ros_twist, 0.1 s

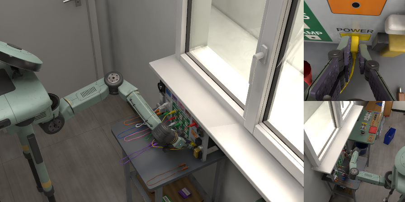R 796 -343 818, 66 -1 -75, -2 -100 0, 11. Base. Camera -64 -1390 2361, 39 63 -68, 84 -54 -1

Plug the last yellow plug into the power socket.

twist: {linear: {x: -0.005, y: 0.002, z: -0.003}, angular: {x: 0.00, y: 0.01, z: -0.04}}
gripper: {position: 0.024}
cmd_vel: {linear: {x: 0.000, y: 0.000}, angular: {z: 0.00}}
